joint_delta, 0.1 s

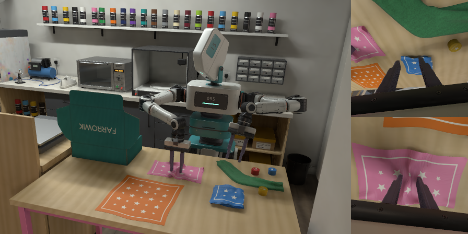R joints 90 22 -95 79 -89 85 58, 523 -102 14, 0 0 -100, -1 -100 0, 38. L joints 107 53 -100 114 -99 68 -121, 529 185 132, 45 -16 -88, 11 99 -12, 50. Torso joints 319. Base. Camera 1812 224 747, -92 -24 -32, -27 96 4

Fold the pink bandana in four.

R496500498495497495498491 L500499500498501500499500 B500500500
